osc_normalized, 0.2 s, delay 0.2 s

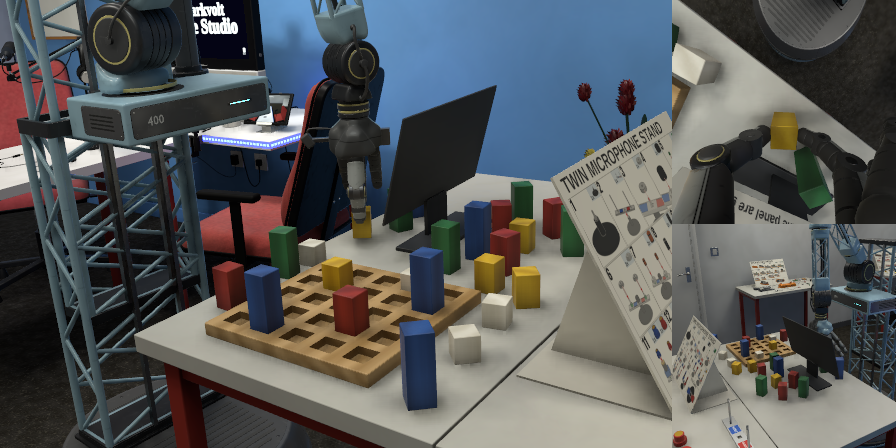R 440 200 866, 0 0 -100, -61 79 0, 31, tips 0 -28 176, 30 124 158, 0 26 178, -30 124 158. Camera 1394 -862 1302, -66 68 -31, 73 67 -7

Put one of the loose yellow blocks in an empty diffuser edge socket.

[-0.011, -0.178, 0.187, -0.002, 0.012, -0.222, 0.81, 0.000, 0.010, -0.002, 0.000, -0.036, 0.025, 0.000, 0.000, 0.000, 0.000, -0.036, 0.025]
